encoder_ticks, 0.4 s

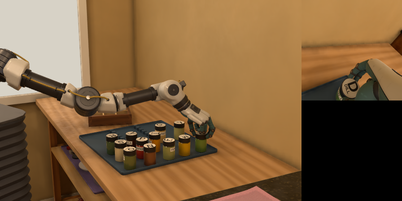R joints 52 47 44 17 -61 47, 533 -732 76, 25 8 -96, 31 -95 0, 38, tips 15 21 124, 23 74 125, 6 75 125, -10 41 63, -21 39 57. Torso joints 252. Base. Camera -818 -1530 637, 76 59 -26, 61 -79 -1
2638,2585,2546,2239,1356,2588,38,15,21,124,23,74,125,6,75,125,-10,41,63,-21,39,57,252,0,0,2048

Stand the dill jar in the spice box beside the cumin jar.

2639,2595,2620,2239,1282,2604,24,17,41,119,23,64,123,6,64,122,-10,41,59,-21,39,53,252,0,0,2048
